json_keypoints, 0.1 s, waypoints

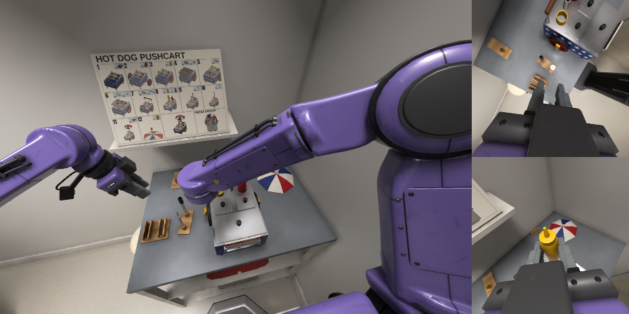R 485 -108 345, 64 -59 -49, -68 -74 1, 32. L 461 197 325, 11 -32 -94, -95 -32 0, 26. Base. Head -12 43. Camera 131 -17 717, 72 -15 -68, -21 -98 0
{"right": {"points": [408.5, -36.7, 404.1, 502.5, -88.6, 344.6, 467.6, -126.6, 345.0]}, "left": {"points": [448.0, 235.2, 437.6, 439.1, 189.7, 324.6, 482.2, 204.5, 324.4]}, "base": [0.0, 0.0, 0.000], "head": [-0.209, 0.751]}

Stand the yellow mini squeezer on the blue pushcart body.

{"right": {"points": [413.0, -11.3, 331.0, 515.8, -36.1, 270.5, 498.3, -73.9, 270.6]}, "left": {"points": [447.4, 236.2, 436.8, 439.1, 189.5, 324.2, 482.2, 204.3, 324.1]}, "head": [-0.216, 0.751]}
